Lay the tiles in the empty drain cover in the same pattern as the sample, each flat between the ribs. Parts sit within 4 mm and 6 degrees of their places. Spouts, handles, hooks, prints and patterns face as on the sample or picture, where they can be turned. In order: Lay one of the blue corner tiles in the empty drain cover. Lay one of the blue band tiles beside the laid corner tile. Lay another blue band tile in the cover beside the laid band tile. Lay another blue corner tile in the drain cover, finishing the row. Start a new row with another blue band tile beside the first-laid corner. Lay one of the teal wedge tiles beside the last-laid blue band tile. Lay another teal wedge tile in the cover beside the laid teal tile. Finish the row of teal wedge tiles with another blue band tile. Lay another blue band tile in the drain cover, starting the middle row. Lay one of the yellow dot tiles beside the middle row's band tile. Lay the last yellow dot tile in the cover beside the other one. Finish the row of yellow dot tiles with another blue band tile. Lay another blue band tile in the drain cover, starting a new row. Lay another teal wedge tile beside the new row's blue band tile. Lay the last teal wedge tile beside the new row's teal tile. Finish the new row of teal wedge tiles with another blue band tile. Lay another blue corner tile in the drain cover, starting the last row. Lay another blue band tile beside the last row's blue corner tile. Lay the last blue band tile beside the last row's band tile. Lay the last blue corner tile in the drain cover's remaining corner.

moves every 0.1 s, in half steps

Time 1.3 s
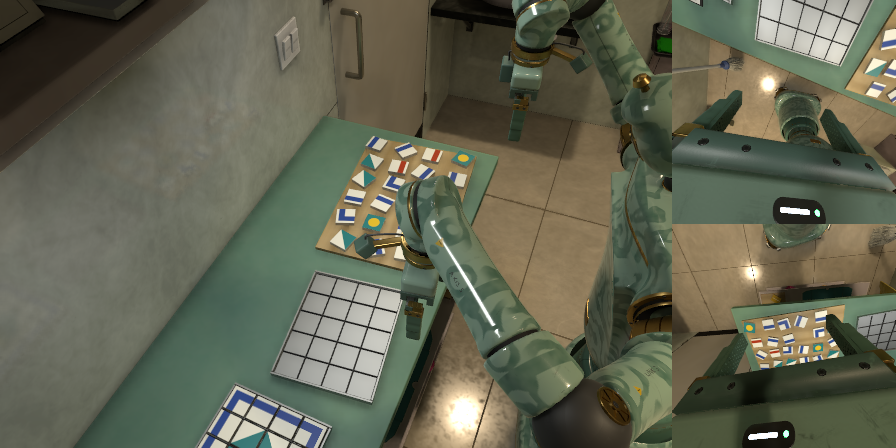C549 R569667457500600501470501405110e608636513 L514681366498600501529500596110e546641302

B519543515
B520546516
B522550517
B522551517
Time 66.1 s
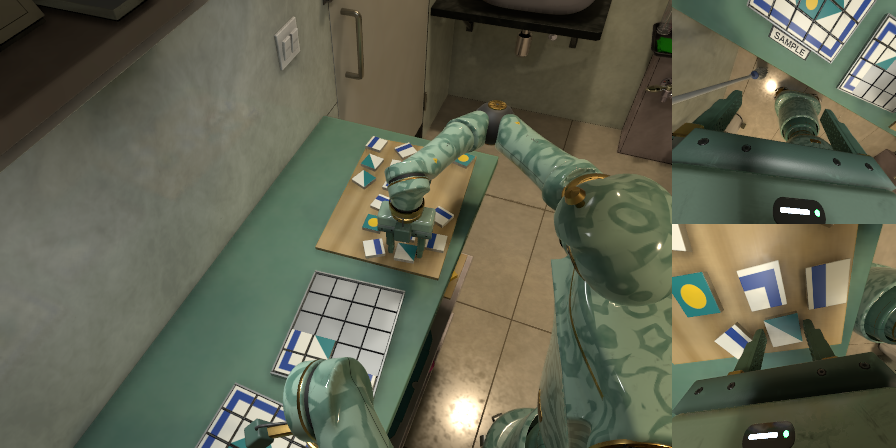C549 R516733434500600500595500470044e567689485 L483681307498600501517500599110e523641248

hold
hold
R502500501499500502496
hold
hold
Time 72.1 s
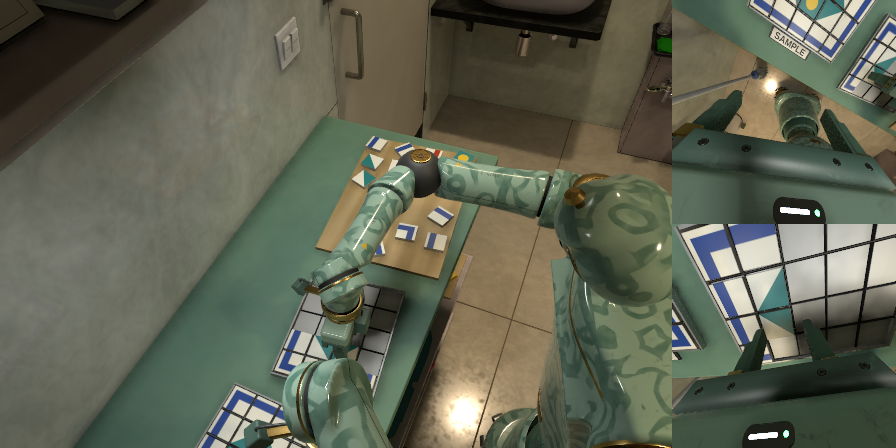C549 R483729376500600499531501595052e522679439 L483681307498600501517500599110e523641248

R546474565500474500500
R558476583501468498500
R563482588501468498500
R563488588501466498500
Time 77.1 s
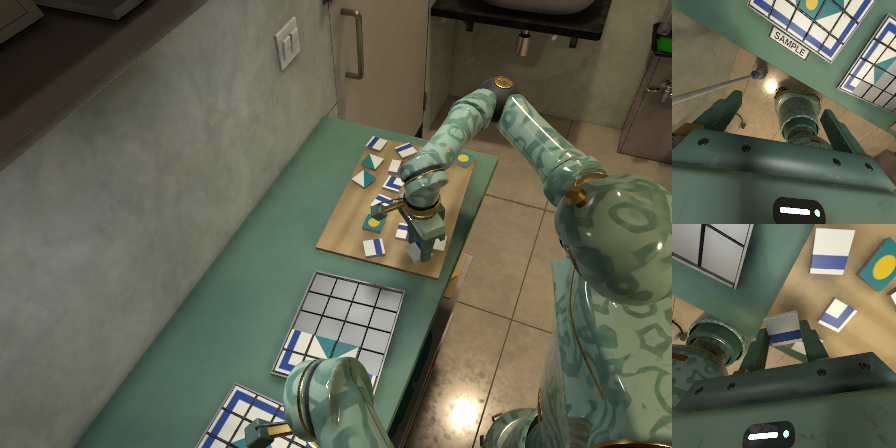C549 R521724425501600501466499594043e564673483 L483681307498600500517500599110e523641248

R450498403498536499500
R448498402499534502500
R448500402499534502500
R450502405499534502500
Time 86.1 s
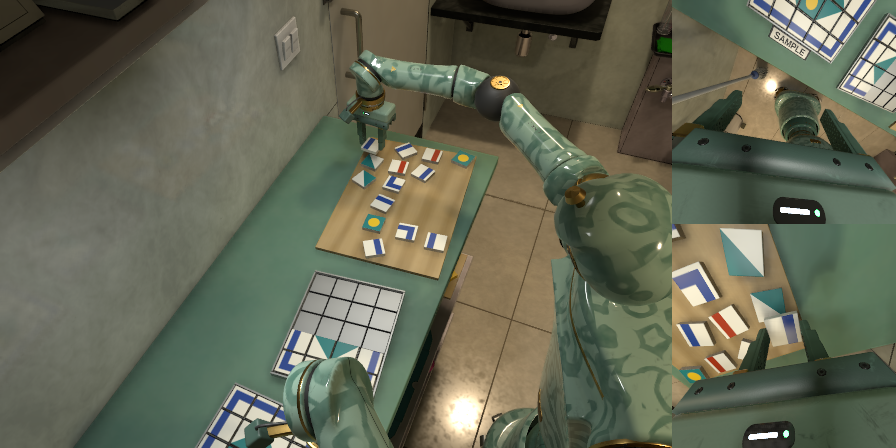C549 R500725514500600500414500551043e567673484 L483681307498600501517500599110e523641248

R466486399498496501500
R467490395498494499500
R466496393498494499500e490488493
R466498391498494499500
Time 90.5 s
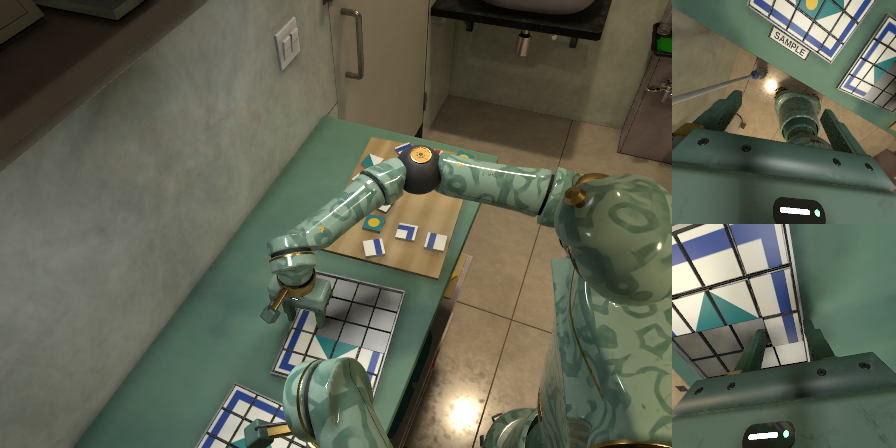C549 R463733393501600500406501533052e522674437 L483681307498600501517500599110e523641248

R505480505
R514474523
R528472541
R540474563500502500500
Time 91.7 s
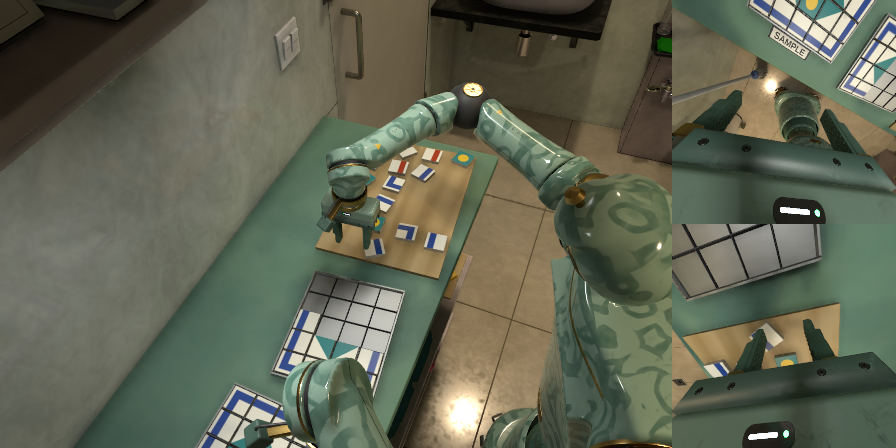C549 R489724438499600500407499536052e550668475 L483681307499600501517500599110e523641248

R553510585501502498500
R546512573501502498500
R539514561
R527512545
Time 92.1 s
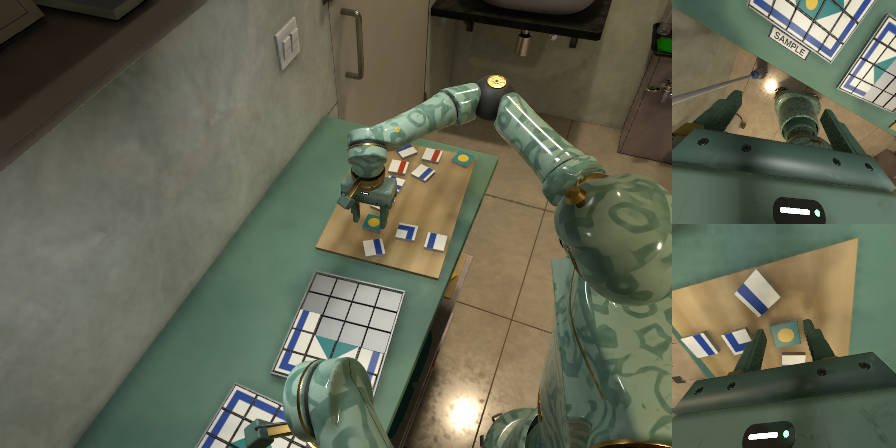C549 R498727453499600500407500537052e564671483 L483681307498600501517500599110e523641248

R519508530500502500500
R510506515
hold
hold
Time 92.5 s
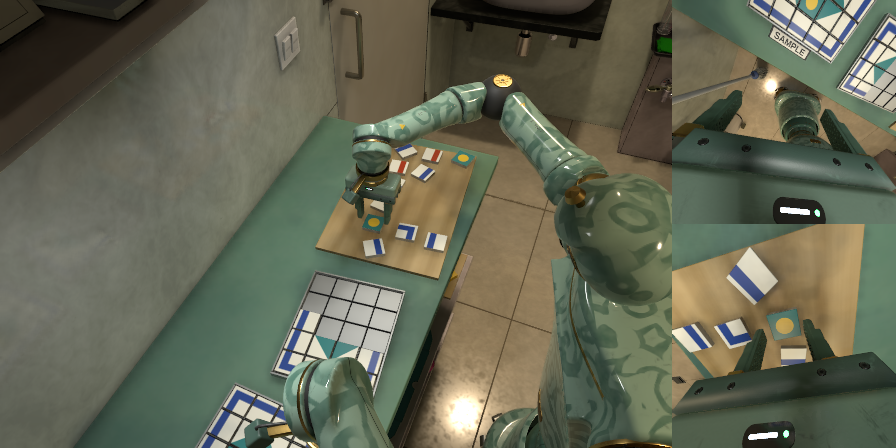C549 R500729456499600499407500538052e568672485 L483681307498600501517500599110e523641248

hold
hold
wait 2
R502508501501500498500
R501516502
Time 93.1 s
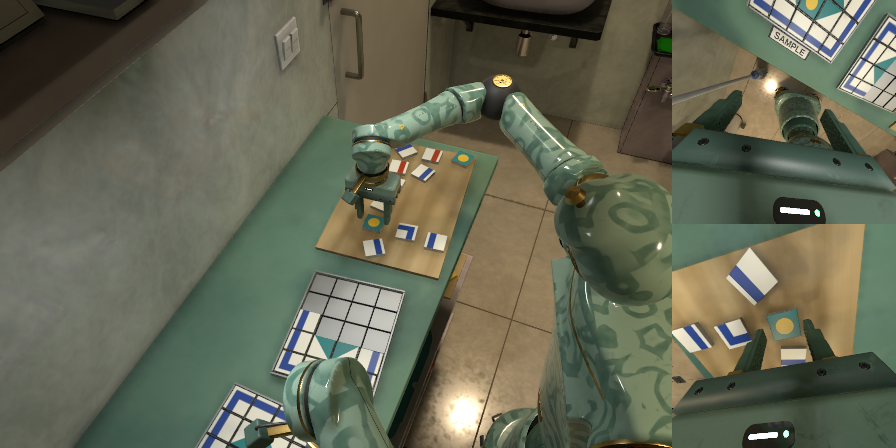C549 R500729456500600500407500538052e567672484 L483681307498600501517500599110e523641248

R499516502
R502514501502500501500
R502510501
hold
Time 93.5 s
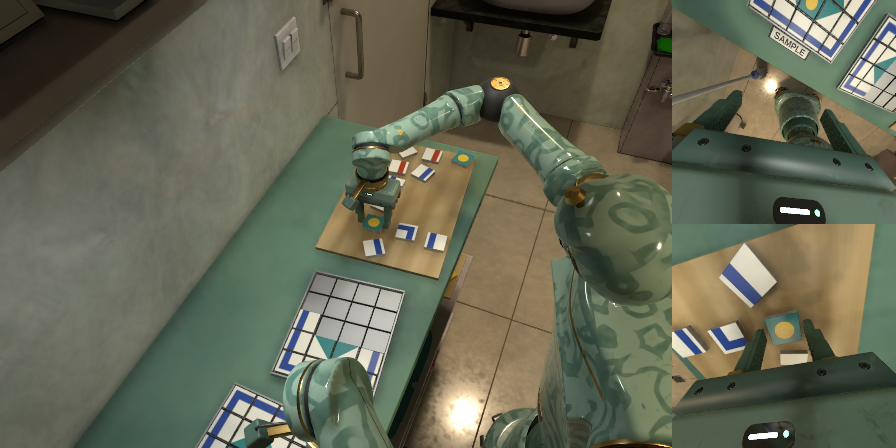C549 R500733457500600501407500538052e567673484 L483681307498600501517500599110e523641248

R500500500
R500500500500500500487
hold
hold
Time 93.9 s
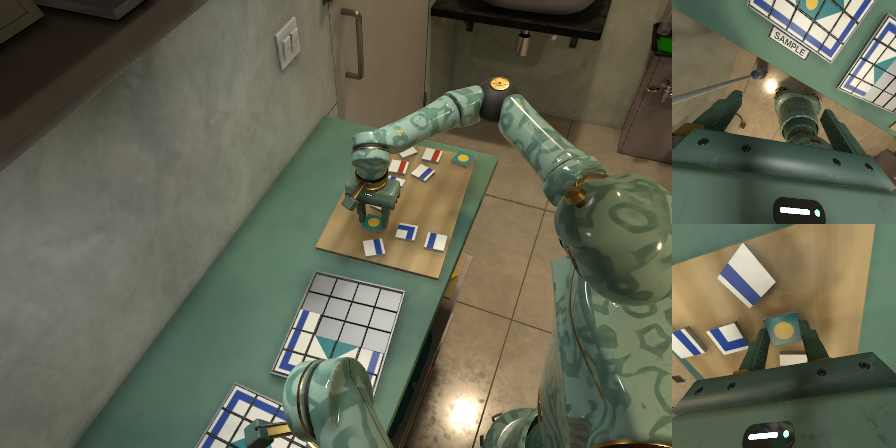C549 R500733457500600501407500538043e567673484 L483681307498600501517500599110e523641248

hold
R502498499500500500496
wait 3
R500500500
hold
hold
R502486501
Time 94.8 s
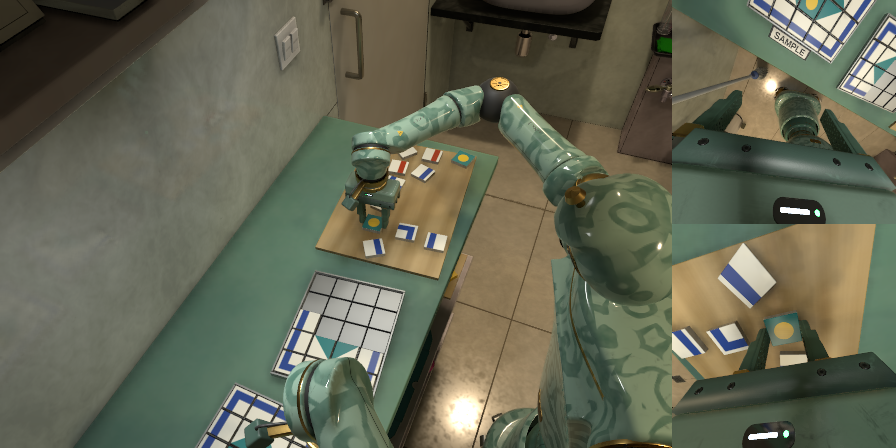C549 R500733457500600501407500538043e567673484 L483681307498600501517500599110e523641248

R499474496
R493468479
R485470458
R476474437500498500500
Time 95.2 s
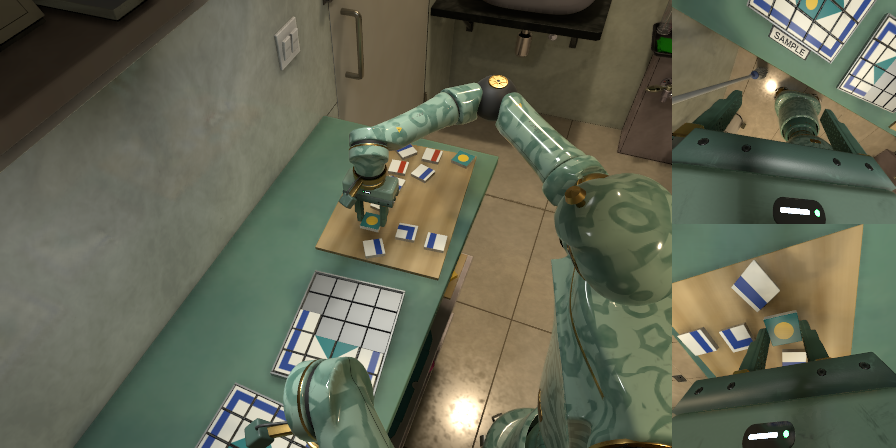C549 R498727452500600501407500538043e564671483 L483681307498600501517500599110e523641248

R469480419
R465486409498498499500
R464492407498498499500
R464496405
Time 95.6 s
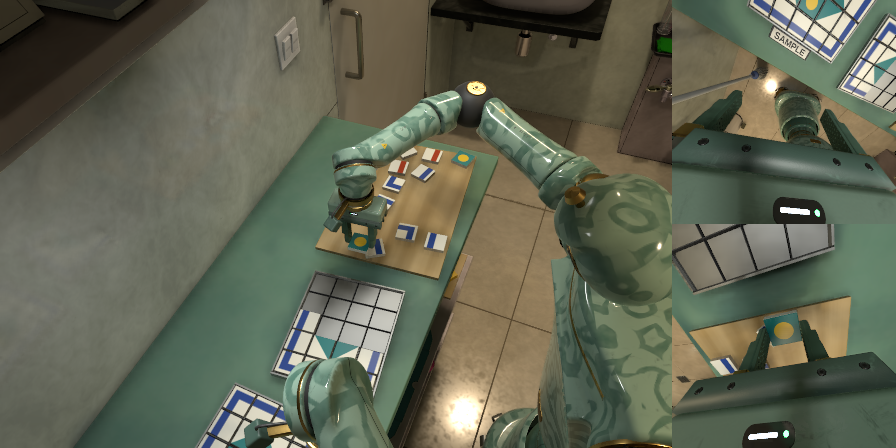C549 R491724433501600500407501536043e550669475 L483681307498600501517500599110e523641248

R464498405499498502500
R464500407
R464504405499498502500
R462508404499496502500
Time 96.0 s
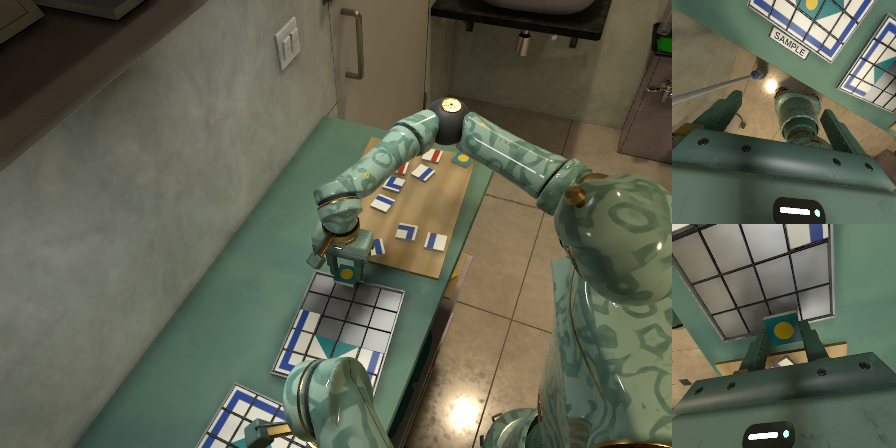C549 R483724412501600500406501535043e536669462 L483681307498600500517500599110e523641248

R464510407
R469512419
R475514435
R482512453498498501500
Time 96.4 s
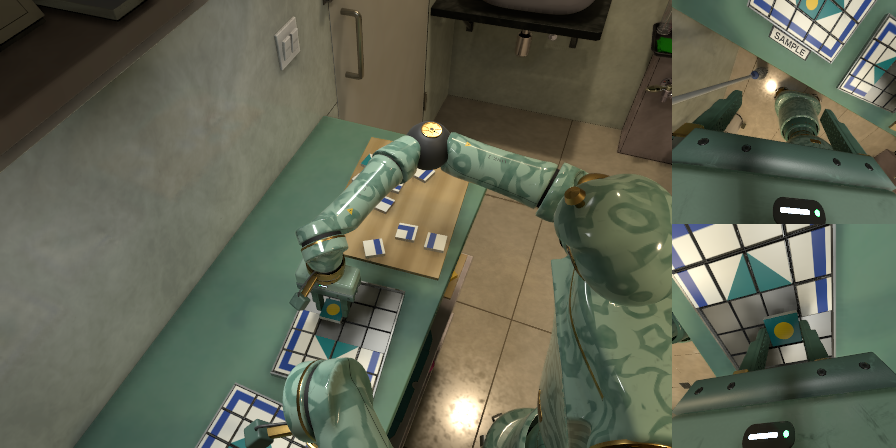C549 R476727394500600500406500534043e526670447 L483681307498600501517500599110e523641248

R488510468
R494506484
R498502493
hold
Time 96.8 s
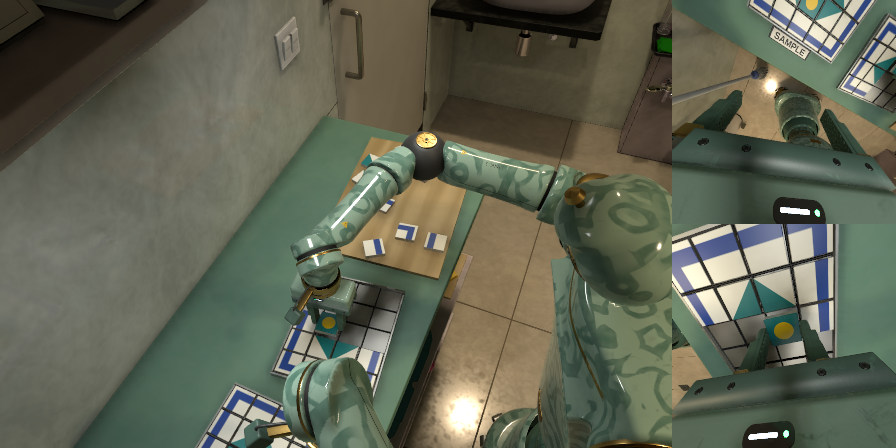C549 R475729389500600499406500533043e524672443 L483681307498600501517500599110e523641248

hold
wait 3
R501504502502500501500
R501510504
R501512502
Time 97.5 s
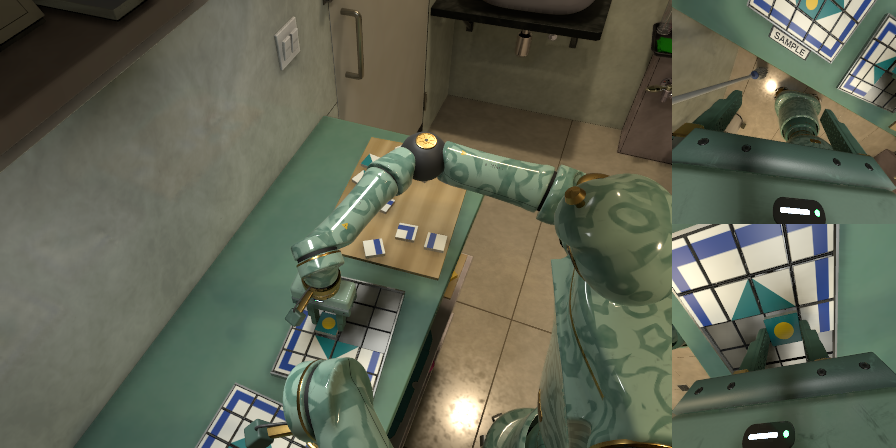C549 R475730390500600500406500533043e524672443 L483681307498600501517500599110e523641248

R501510502501500498500
R502508501
R502506499500500500510
R502502499500500500509
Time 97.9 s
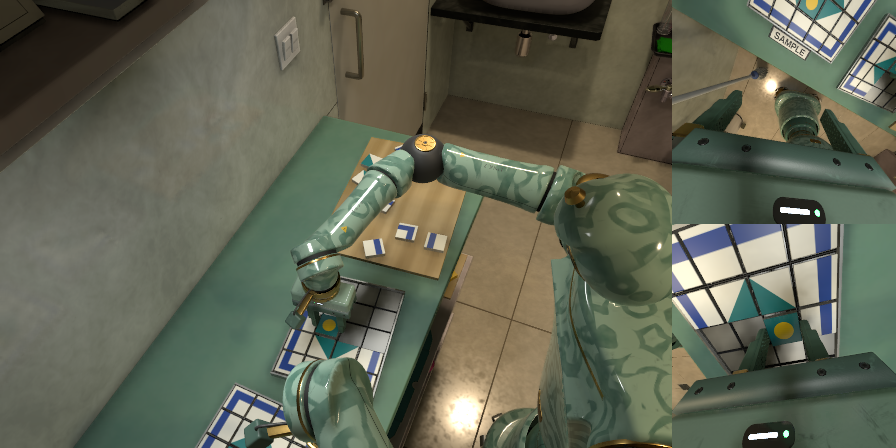C549 R475732390501600500406501533044e524673443 L483681307498600501517500599110e523641248

hold
R500498500
hold
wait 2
R502490501
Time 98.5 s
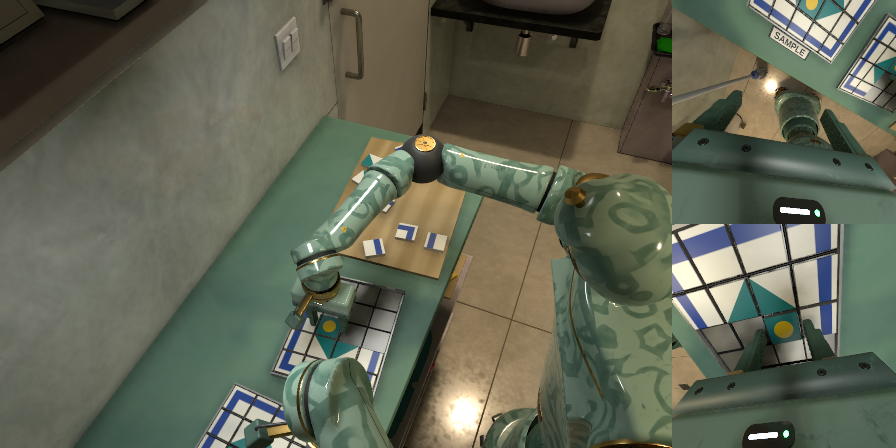C549 R475732390501600500406501533052e524673443 L483681307498600501517500599110e523641248

R505482505
R517476521500502500500
R532472540500504500500
R547472561500506500500
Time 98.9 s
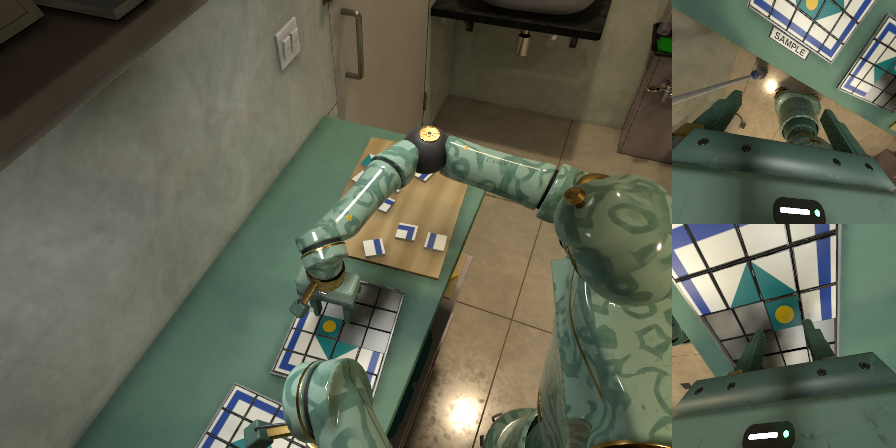C549 R478728394501600500406500534052e527670448 L483681307499600501517500599110e523641248

R558478576500508500500
R564482584500508500500
R566488585500508500500
R564494584501506498500
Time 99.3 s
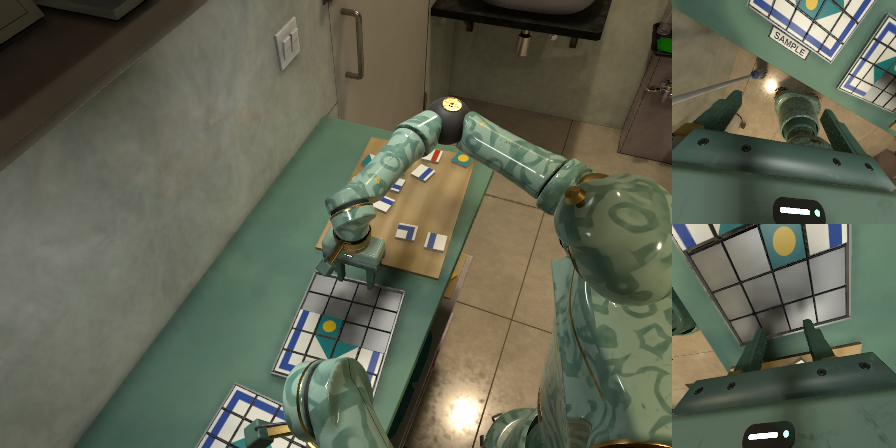C549 R490724412500600500408500540052e540668466 L483681307498600501517500599110e523641248

R564498584501506498500
R564498584501508498500
R566498585501508498500
R566500585501508498500
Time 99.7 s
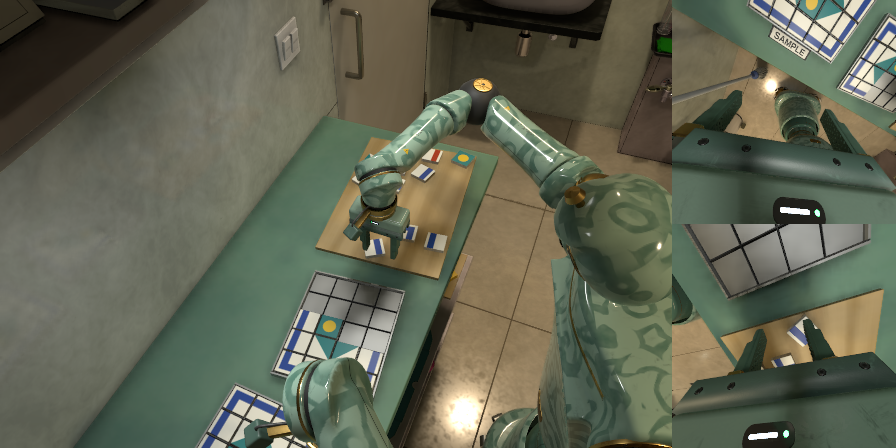C549 R504724430500600500410500544052e558669480 L483681307499600501517500599110e523641248

R566500585500508500500
R564498584500506500500
R564498584501506498500
R564500584501508498500
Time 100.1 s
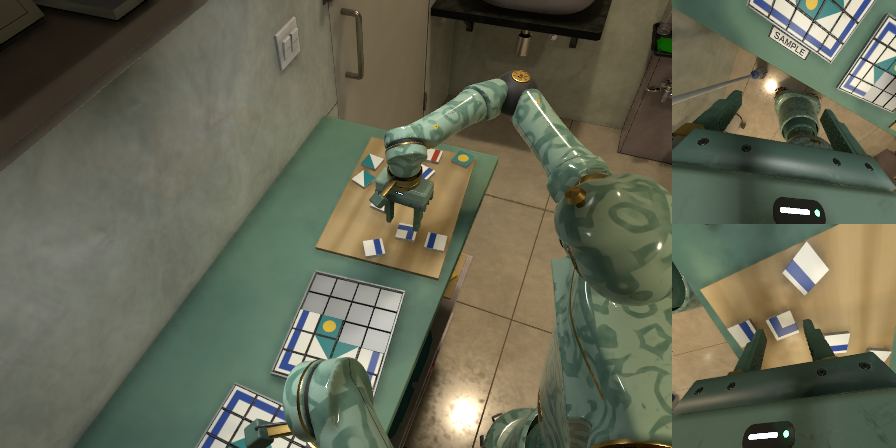C549 R517723449500600500413500549052e579673488 L483681307498600501517500599110e523641248

R563500586502508499500
R565500587502508499500
R565500587501508498500
R564500584501508498500
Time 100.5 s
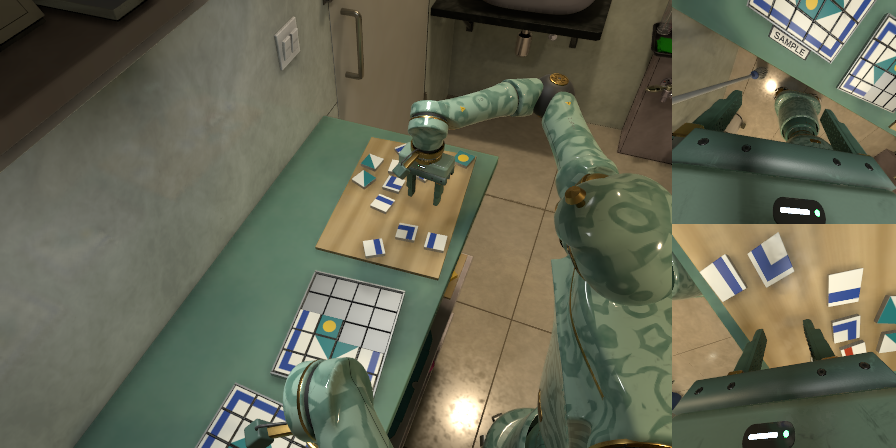C549 R530724468500600500416500554052e600679490 L483681307498600501517500599110e523641248

R564500584502506499500
R563502586502506499500
R564504589501508498500
R565508587500508500500e559524481
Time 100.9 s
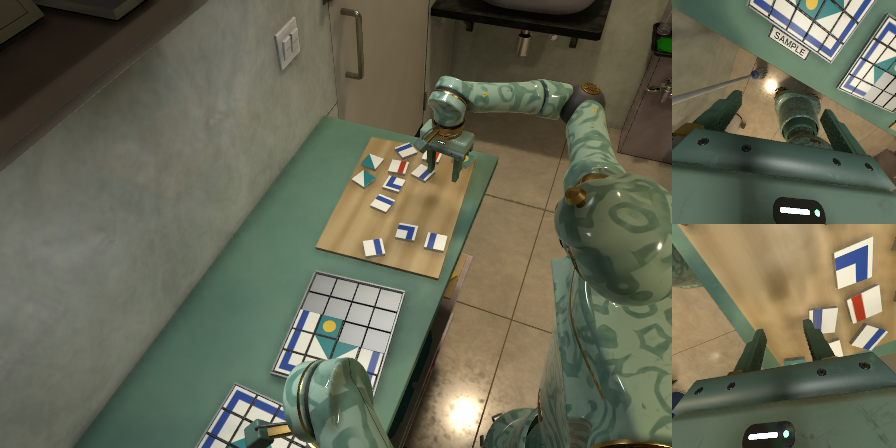C549 R544724486500600499419500559052e615684488 L483681307498600501517500599110e523641248

R562512584502508501500e551520481
R556514576502506499500e538516482
R547514561502506499500
R533514545
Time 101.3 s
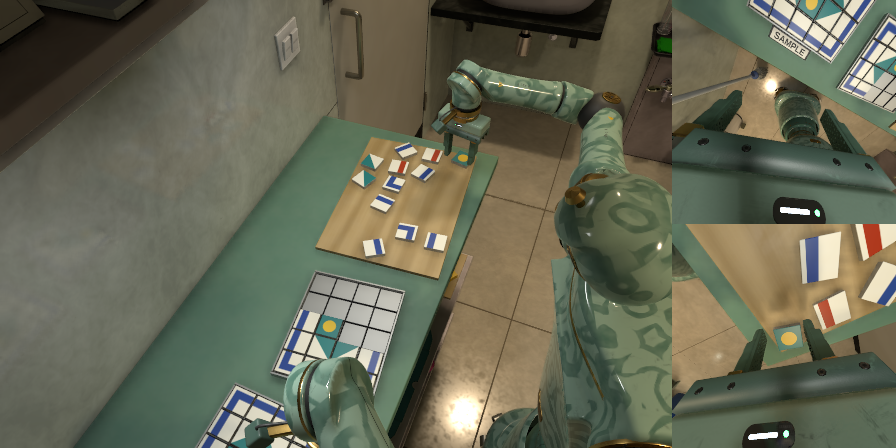C549 R555727502499600500422500563052e625688484 L483681307498600501517500599110e523641248

R522510531501502498500
R512506516
R506504508
hold
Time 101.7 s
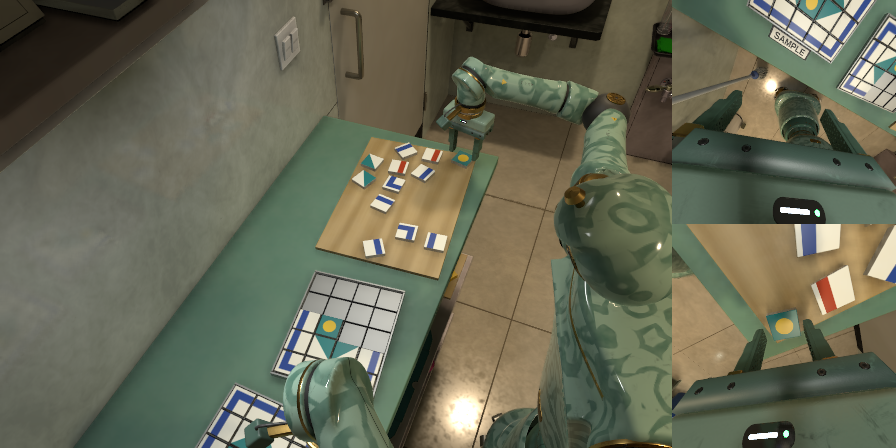C549 R558729506500600500423500563052e626688484 L483681307498600501517500599110e523641248

hold
hold
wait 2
R502506501500502500500
R502516501
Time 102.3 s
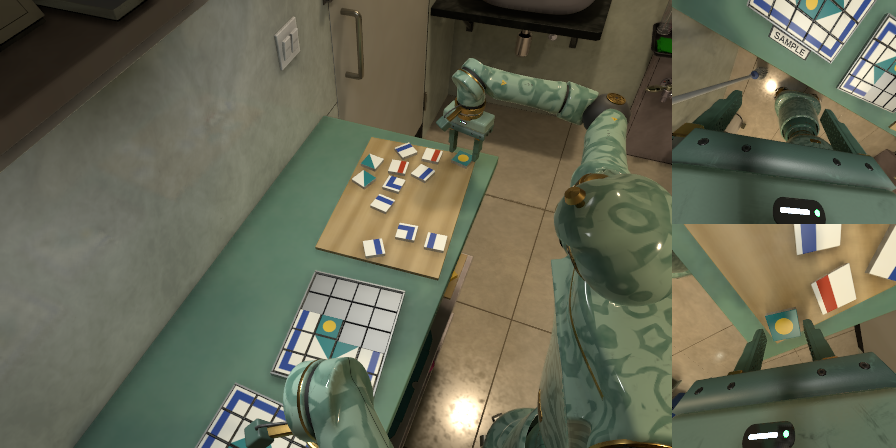C549 R558730507500600500423500564052e626688484 L483681307498600501517500599110e523641248

R502518499
R501514498
R500508500
R500504500
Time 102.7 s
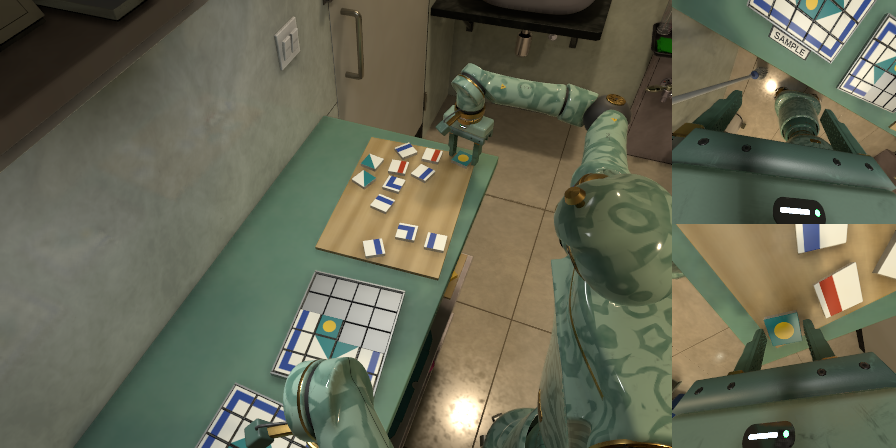C549 R558733507500600500423500564052e627689483 L483681307498600501517500599110e523641248

hold
hold
R502500501502500501487
hold
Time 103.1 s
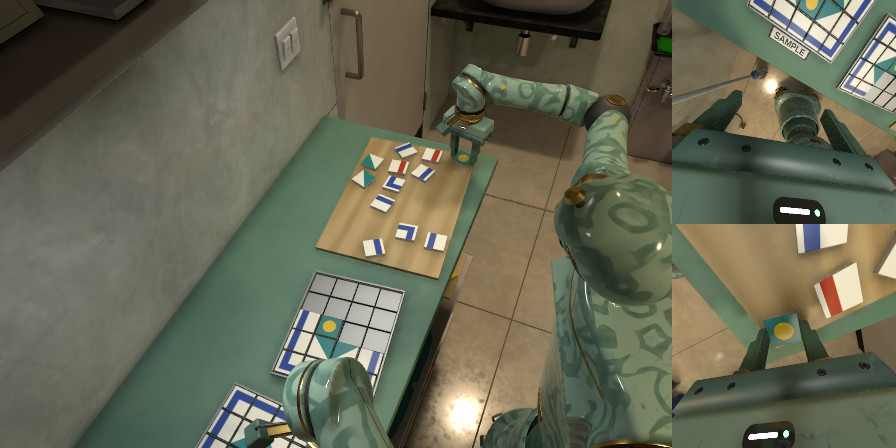C549 R558733507500600500423500564043e627689483 L483681307498600501517500599110e523641248

hold
hold
R500500500500500500496
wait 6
R500502500
hold
hold
R500488500
R499476498
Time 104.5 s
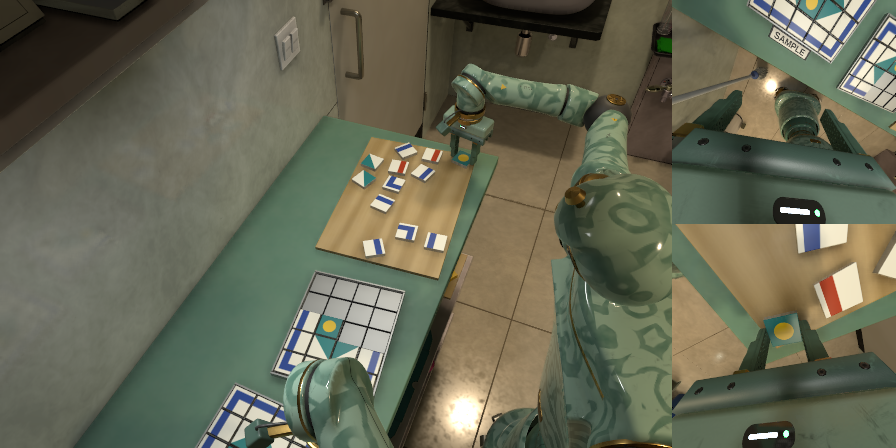C549 R558733507500600500423500564043e627688483 L483681307498600501517500599110e523641248

R489470480e493498504
R476470458500496500500e485498508
R460474435500494500500e474494509
R448480417498494499500e461490514
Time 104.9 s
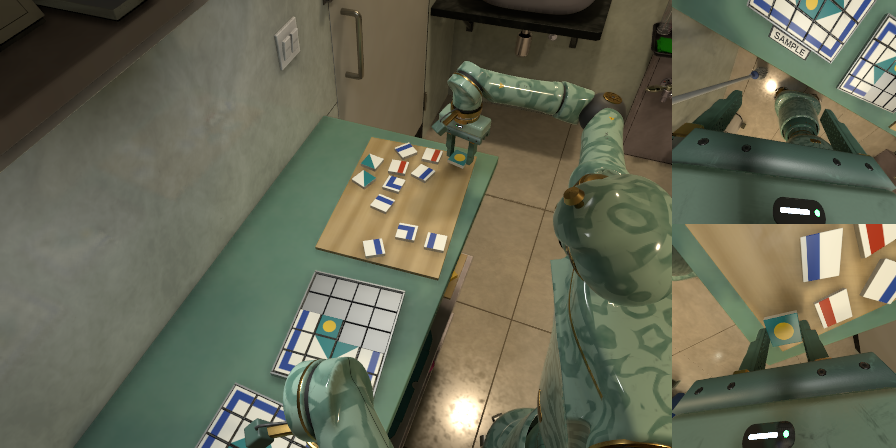C549 R553726498500600501422499562043e624687485 L483681307498600501517500599110e523641248

R443486407498492499500e454490516
R442492405498492501500
R440496404498492501500
R440498404498492501500
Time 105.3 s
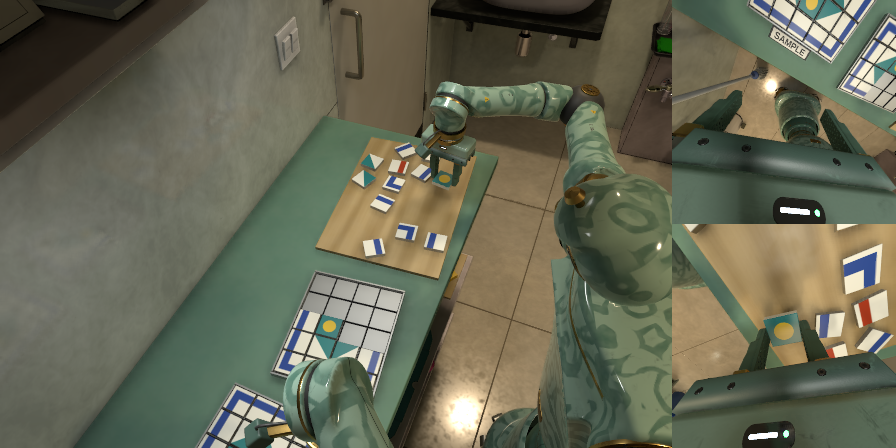C549 R541724478500600501418500558043e612684488 L483681307498600501517500599110e523641248

R441498400498492501500
R441498400498492501500
R440498402498492501500
R440498402498492501500
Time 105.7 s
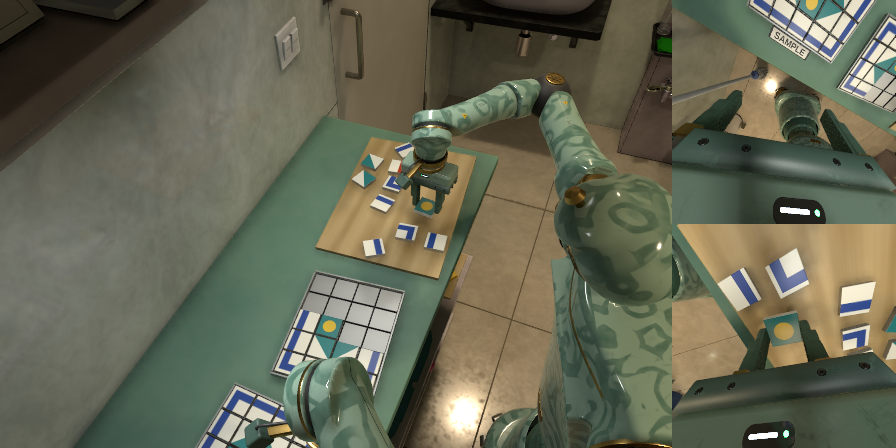C549 R528724456500600501415500552043e592676490 L483681307498600500517500599110e523641248

R440498404498492501500e398462486
R440498404499492502500e391466474
R440498402500492500500
R440500402498492499500
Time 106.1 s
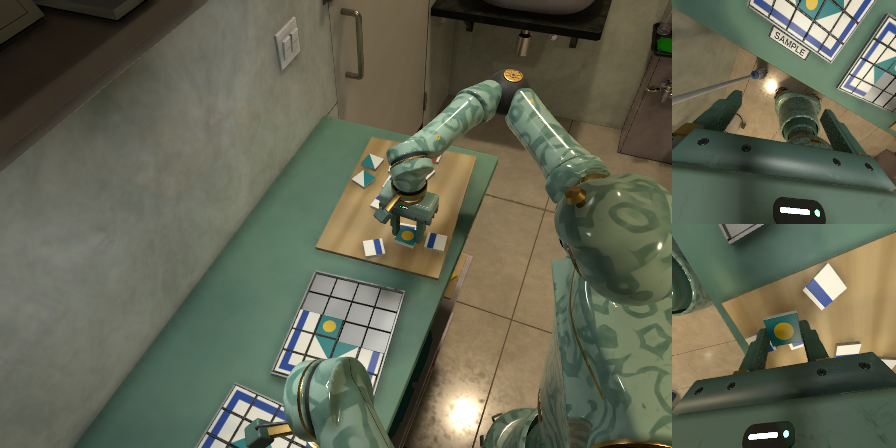C549 R516724435501600501412500547043e569669485 L483681307498600500517500599110e523641248

R438498404498492501500
R438498402498492501500
R438502402498492501500
R440506404499490502500
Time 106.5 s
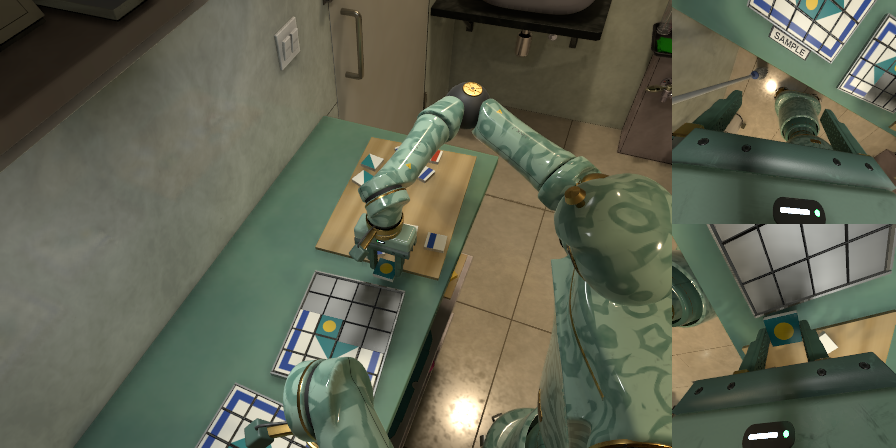C549 R504724417501600501409501542043e547668472 L483681307498600500517500599110e523641248

R440508404499492502500
R440510404499492502500
R447514415498492501500
R455514429498494501500
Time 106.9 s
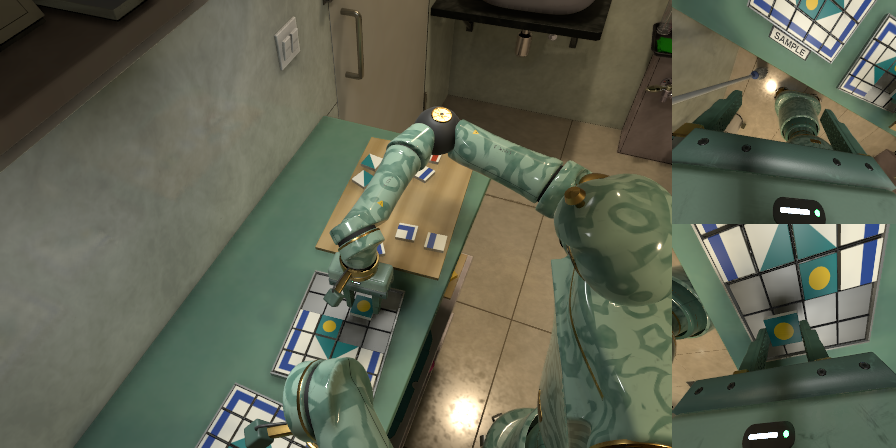C549 R492726396501600501407501536043e531668455 L483681307498600501517500599110e523641248

R468512452499496502500
R480512467
R488508482
R494502492
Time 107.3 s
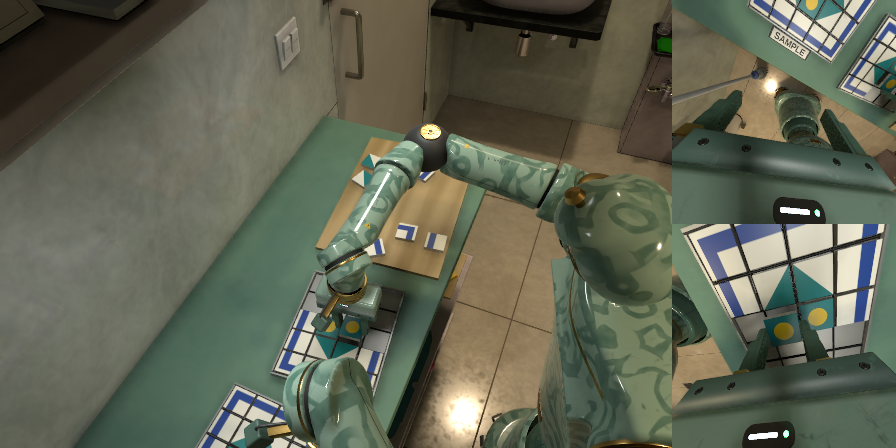C549 R486729386501600501406500534043e526670447 L483681307498600501517500599110e523641248

hold
hold
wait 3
R502504501499498502500
R504510501
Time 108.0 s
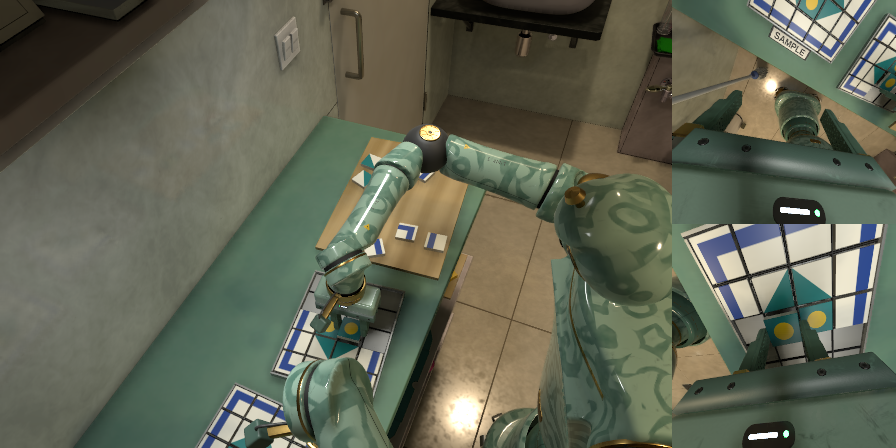C549 R486729386500600500406500534043e526670447 L483681307498600501517500599110e523641248

R504512501
R502510501
R502508501
R502504501500500500510
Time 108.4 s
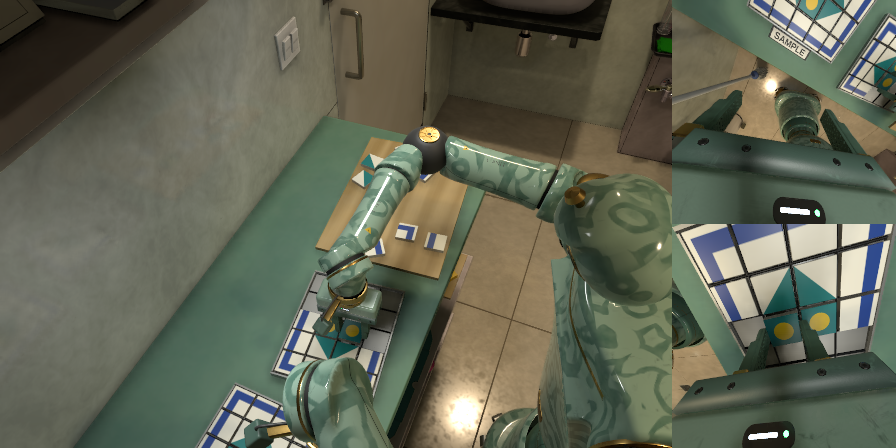C549 R486732386500600500406500533043e526672447 L483681307498600501517500599110e523641248

R500502500498500499509
R500500500
R500498500500500500500
hold
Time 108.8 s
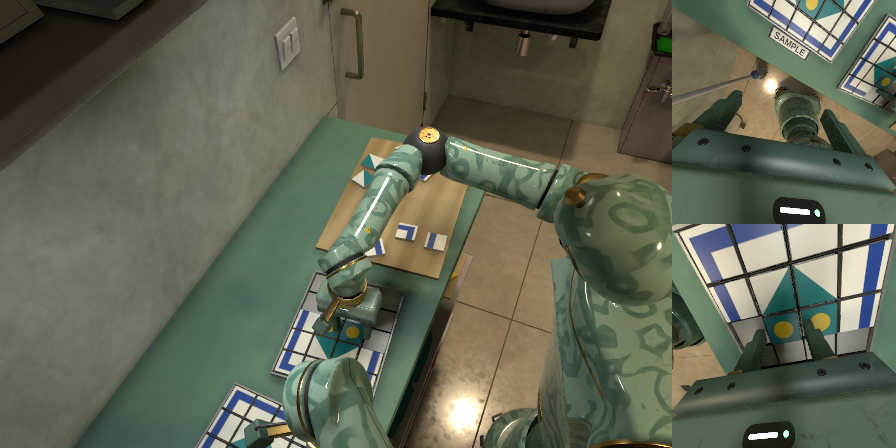C549 R486732386500600499406500533052e526672447 L483681307498600501517500599110e523641248

hold
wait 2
R502490501
R504482507500498500500
R509474527500494500500
